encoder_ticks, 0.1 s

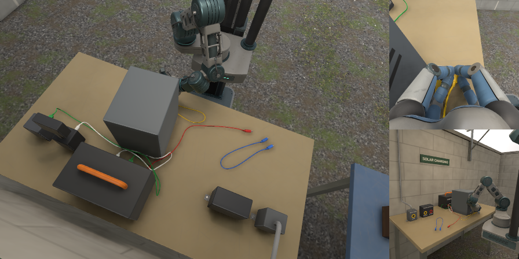R joints 73 -112 35 123 59 44 -130, 382 -226 47, -2 -80 -60, -70 44 -57, 13, tips 0 -9 158, 11 0 158, 0 23 158, -14 0 159. Torso joints 539. Base. Camera 937 54 922, -43 -4 -90, -27 96 9
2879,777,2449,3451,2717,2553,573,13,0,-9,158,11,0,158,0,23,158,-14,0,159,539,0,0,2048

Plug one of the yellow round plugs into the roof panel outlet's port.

2867,784,2418,3459,2738,2569,548,0,0,-4,155,4,0,155,0,18,155,-5,0,154,540,0,0,2048
